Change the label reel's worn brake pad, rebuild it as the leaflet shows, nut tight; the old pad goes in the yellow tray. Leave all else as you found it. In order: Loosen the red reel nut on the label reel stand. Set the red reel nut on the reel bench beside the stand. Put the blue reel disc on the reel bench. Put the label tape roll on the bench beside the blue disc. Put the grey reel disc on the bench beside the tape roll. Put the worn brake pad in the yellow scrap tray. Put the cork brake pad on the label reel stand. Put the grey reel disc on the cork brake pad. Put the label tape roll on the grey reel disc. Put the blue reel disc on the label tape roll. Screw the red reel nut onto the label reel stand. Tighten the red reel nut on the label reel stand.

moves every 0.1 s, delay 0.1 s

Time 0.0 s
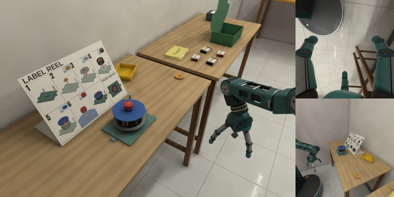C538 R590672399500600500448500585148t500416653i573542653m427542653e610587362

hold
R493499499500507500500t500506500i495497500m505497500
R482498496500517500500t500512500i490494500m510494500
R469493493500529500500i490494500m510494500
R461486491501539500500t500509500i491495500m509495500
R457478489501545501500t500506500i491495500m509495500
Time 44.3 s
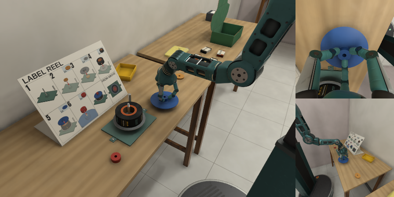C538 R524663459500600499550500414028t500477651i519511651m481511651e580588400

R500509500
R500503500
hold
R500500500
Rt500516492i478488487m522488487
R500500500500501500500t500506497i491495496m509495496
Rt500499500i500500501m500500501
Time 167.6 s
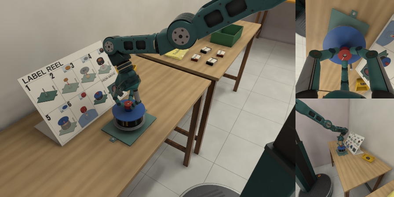C538 R482641422497600502436497577032t500476651i521512652m479512652e530561411

R500499500498561499500
R500499500498561500500
R500499500499561500500
R500499500500561500500
R501499500500561500500t500508497i490493495m510493496
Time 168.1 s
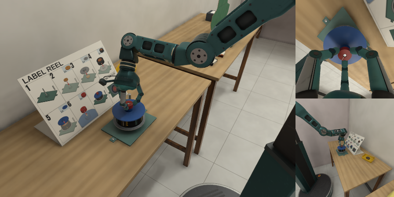C538 R482641422500600500538500592032t500475651i521512652m479512652e547577408

R501499499500561501500i490493495m510493496
R501499499500560501500i490493495m509493496
R501499499500556501500i490493495m509493495
R500499499501537501500i490493495m509493495
R500499499501516500500i490493495m509493495
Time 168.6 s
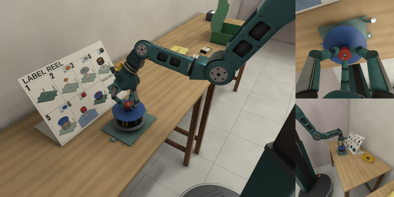C538 R482641422500600499599500513032t500475652i521512652m480512652e561586399

Ri490492495m509493496
Ri490492495m509493496
Rt500507498i492494496m507494497
R500498500500498500500t500503499i497498499m503498499
R500499500500497500500t500499500i501500500m499500500
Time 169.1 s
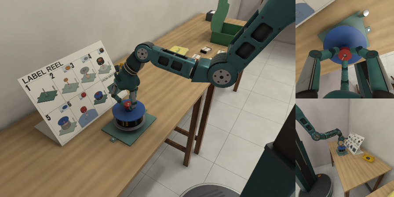C538 R482641422500600500600500499032t500475652i521512652m480512652e561587397

R500499500500497500500t500499500
R501499500500494500500t500498500i501501500m499501500
R501500500500477500500t500498500i502501500m498501500
R501501500500457499500t500495500i505503500m495503500
R500500501500445500500t500495500m495503500
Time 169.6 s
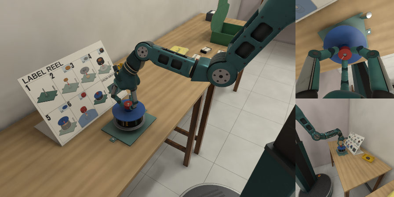C538 R482641421500600500599500514037t500473652i523513652m478513652e561586398

R499500501500442500500m495503500
R500500500500442500500i502501500
R500500500500441500500t500499500
R500500500500441500500
R499499500500442500500
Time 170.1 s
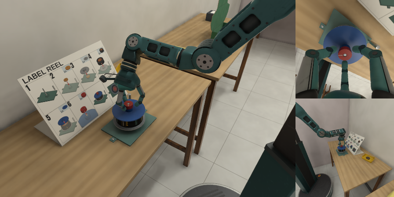C538 R482641422500600501541499591048t500468652i528516653m472516652e549578407

R500499500501442501500
R500499500501442501500
R500500499502442501500
R499499499502442501500
R500499499503442500500
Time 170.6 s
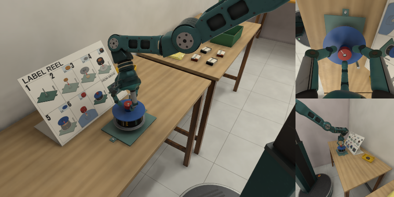C538 R482641422496600501435497576049t500467652i528516653m472516652e530560410

R500499500503442500500
R500500499503442499500
R500500499502442498500
R500500499502442498500
R500500500502441498500
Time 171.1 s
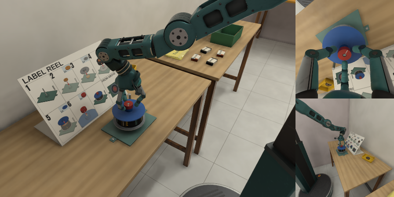C538 R482641422496600501400496494049t500467652i528516653m472516652e526559404

R500501500502441498500
R500500500501442498500
R500500499501442499500
R501500499501442500500
R501501499500442500500
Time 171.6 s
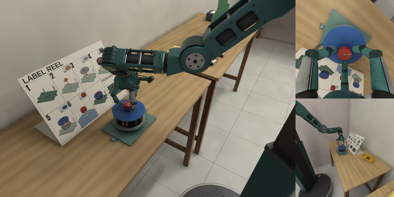C538 R482641422500600500464500407049t500467652i528516653m472516652e542577394

R501501500500442500500
R501500501500442500500
R501500501501444501500
R500500501501463501500
R500500500500485501500
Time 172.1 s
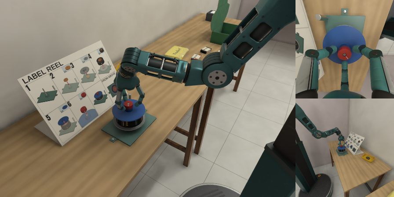C538 R482641422501600500552500415049t500467652i528516653m472516652e556585393

hold
hold
R500500500500501500500t500501500i498499500m502499500
R500500500500503500500t500507500i493496500m506496500
R500500500500504500500t500511500i489494500m510494500
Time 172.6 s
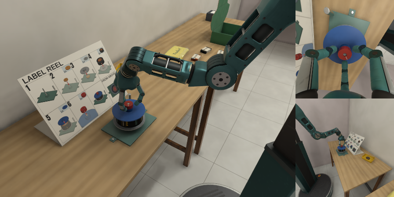C538 R482641422500600500563500422047t500468652i527516653m472516652e558585393

R500500500500504500500t500511500i490494500m510494500
R500500500500503500500t500501500i497498499m503498499
R500500500500507500500t500506496i488493493m509495495
R500501499499525500500t500513493i481489488m516491490
R500500499499545500500t500515493i480488489m518490490
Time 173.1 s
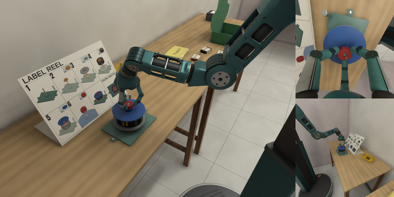C538 R482641422500600500554500416032t500475652i521512652m479512652e555585393

R499499499500556500500i480488489m519489490
R499499499500559499500t500517492i478487487m521488488
R499499500500559500500t500519491i475485485m524486486
R499499500500559500500t500520490i474485483m525486484
R499499500500559501500
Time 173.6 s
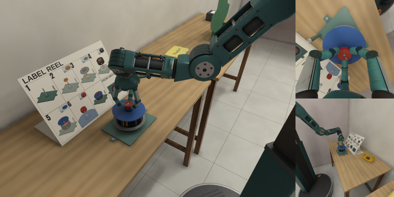C538 R482641422499600499469499405030t500476651i520512652m480512651e542576394

R499499500500559501500i474485484
R499499500499559502500
R500499500498559502500
R500499500498560502500
R500499500497560502500
